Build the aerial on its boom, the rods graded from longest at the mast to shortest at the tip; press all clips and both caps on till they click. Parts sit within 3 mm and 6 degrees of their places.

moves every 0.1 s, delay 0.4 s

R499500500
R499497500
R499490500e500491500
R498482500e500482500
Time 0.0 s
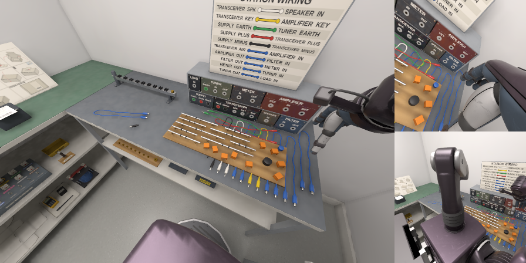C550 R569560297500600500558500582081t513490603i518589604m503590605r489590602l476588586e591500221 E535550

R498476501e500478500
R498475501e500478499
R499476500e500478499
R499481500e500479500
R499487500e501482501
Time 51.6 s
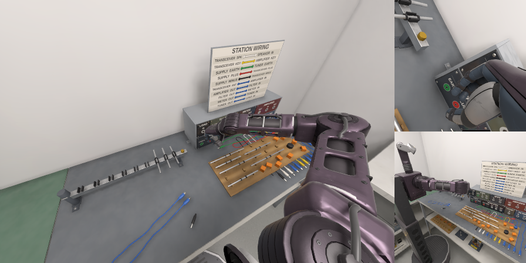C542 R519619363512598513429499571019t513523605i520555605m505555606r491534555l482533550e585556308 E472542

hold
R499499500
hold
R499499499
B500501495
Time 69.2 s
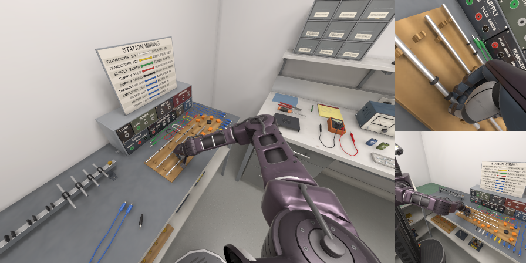C542 R479646358512598518417500556004t512530604i520546606m505547605r492534553l482533548e550569325 E472542

R460460496500478499500
R448470494500472500500i499497499r500501499l500501499
R443481492500469500500i500498499
R441488490500468500500i500497499m500499500
R444494486500470500500t501503499r500501499
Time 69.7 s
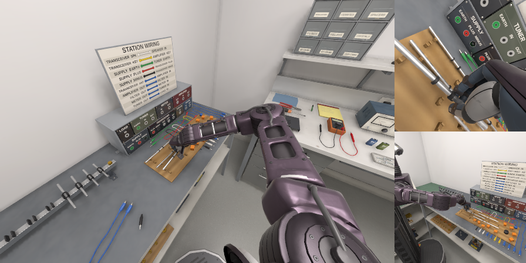C542 R474629358510598519412500547000t513534603i520543605m505545604r492534550l482534545e550558327 E472542

R450497484500473501500t500496501i500501500m500498501r500499506l500498506
R456499484500475501500t500501500i499500500m500501501
R463500485500479501500t500505498i499497499m500500499r500500503l500500502
R470500486501483500500m500500499r500500498l501501498
R477499489501487500500t501505499
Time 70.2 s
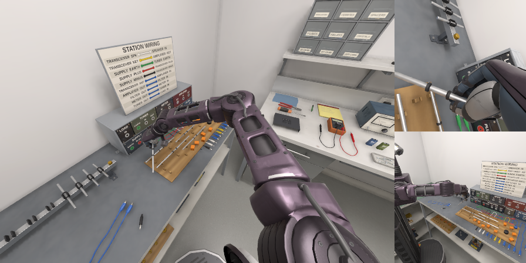C542 R444619354500598522400501495000t513535603i520543605m505544604r492535549l482535544e527553329 E472542

R483499491500491500500r500500498l500500498
R491500494r500500498l500500498
R497500497501499500500m500499500r500500498
Rl500501498
Rr499501499
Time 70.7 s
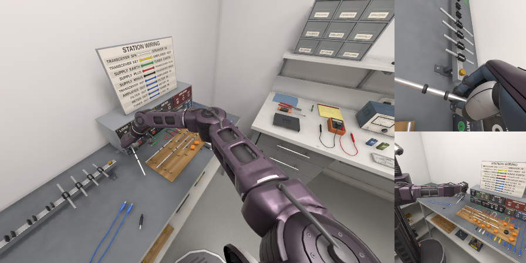C542 R426619347492598520408500460000t513535603i520543605m505544604r492534552l482534547e509563325 E472542

Rt501505498m500498499
Rr500501499
R501499497498500499500r500501499
R503499494495500498500i499496499
R505499490491500496500
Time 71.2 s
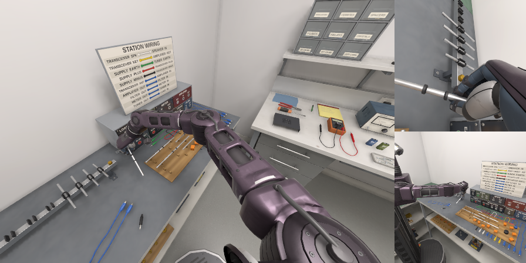C542 R423619346491598520410500456000t513535604i520543605m505544604r492534549l482534544e507564324 E472542

R507499488488500494500e495498498
R508500485486500493500
R509499483484500492500
R510499482483500491500
R510499484483500492500
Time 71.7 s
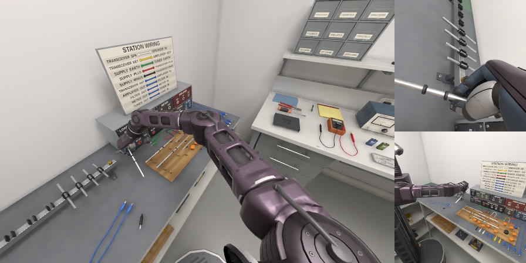C542 R425619344494599513410500456000t513536603i520543605m505543604r492535548l482535544e506564324 E472542

R509500485485500493500
R507500488489500494500
R504500492493500496500
hold
R500500498
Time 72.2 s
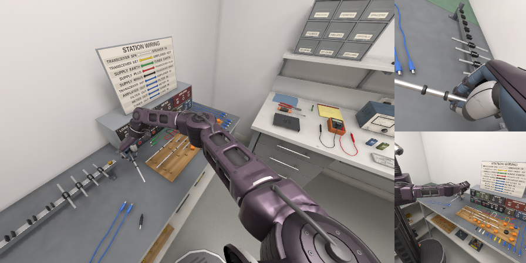C542 R430619335508598484410500457000t513536603i520543605m505543604r492535548l482535544e503566322 E472542

hold
hold
R507499505500502500500
R514499512500504500500
R522499519500506500500
R528500523500508500500e528496509
